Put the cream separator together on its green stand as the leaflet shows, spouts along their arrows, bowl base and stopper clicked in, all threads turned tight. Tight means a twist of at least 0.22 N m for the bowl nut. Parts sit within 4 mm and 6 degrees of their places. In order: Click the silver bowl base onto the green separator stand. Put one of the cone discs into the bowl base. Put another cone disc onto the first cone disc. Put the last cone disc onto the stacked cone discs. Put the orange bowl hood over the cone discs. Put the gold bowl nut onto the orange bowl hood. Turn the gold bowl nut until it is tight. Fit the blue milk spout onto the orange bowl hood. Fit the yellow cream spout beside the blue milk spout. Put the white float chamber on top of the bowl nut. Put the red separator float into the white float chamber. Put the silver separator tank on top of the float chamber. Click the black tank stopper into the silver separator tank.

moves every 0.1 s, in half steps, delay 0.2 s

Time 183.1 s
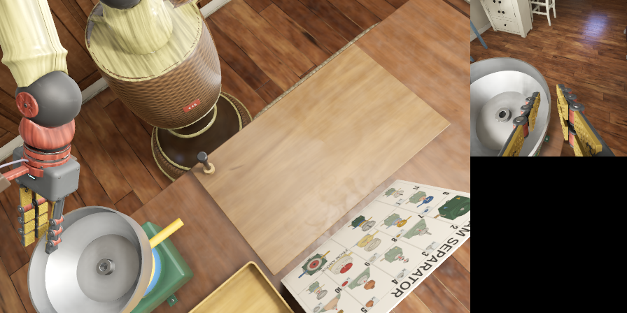C569 R397645264463569437413498549030e420539395

R505488497
hold
R504504499
hold
hold
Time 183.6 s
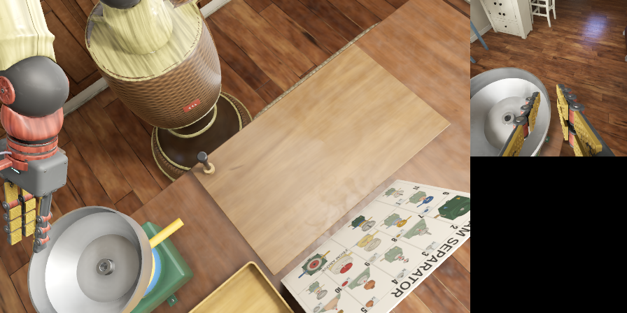C569 R397638264463569438413498549030e420537398

hold
hold
R504506499
hold
hold
hold
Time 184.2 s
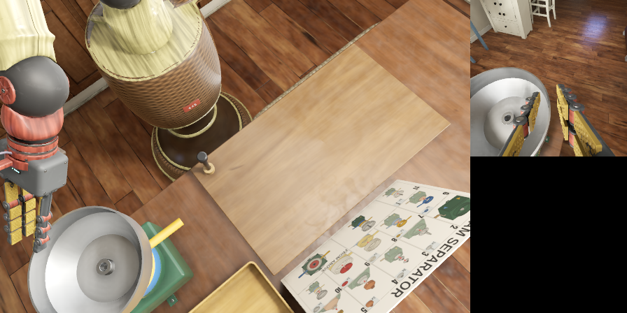C569 R397638264463569437413498549030e420537398

R519500514502498501514
R533494530502494501500
R553486554502488499500
R568484575502484499500
R585490590503480497500
R593502599505478497500
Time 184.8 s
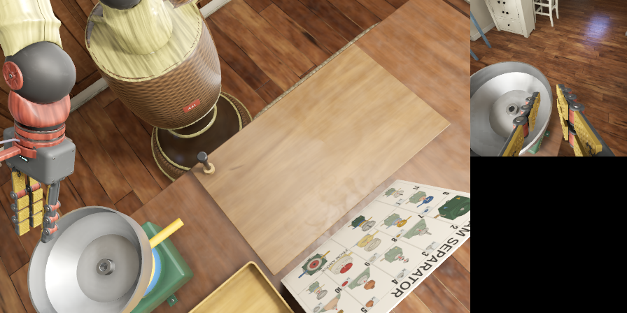C569 R402636270466569437411497546030e420536405

R596522601505478497500
R595544599505478497500
R590568594507478498500
R586584588507480498500
R578600580507482498500
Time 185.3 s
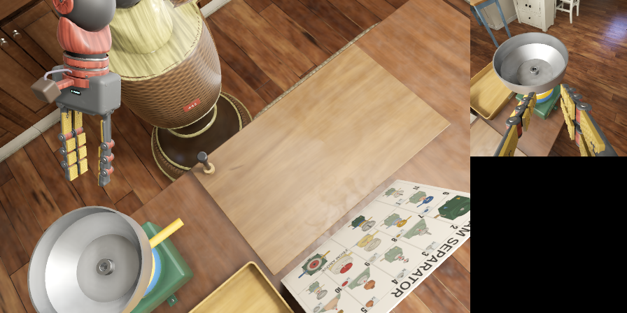C569 R423637295478570432404499529044e414537427

R571610574507484498500
R564618568507484498500
R560622562505486497500
R556624559505486497500
R555626557505486497500
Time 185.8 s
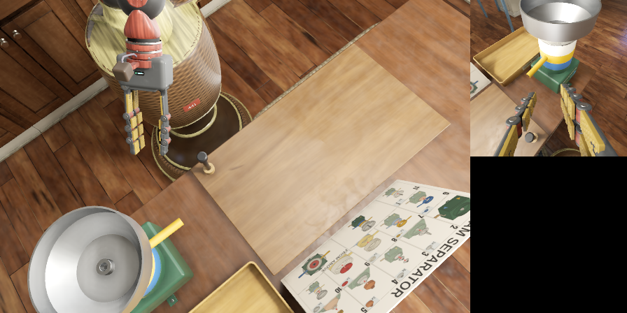C569 R441659315489572432401499515044e410541427

R551628554505486497500
R547628548505488497500
R541618540503490497500
R535604532503492497500
R527578524503494497500
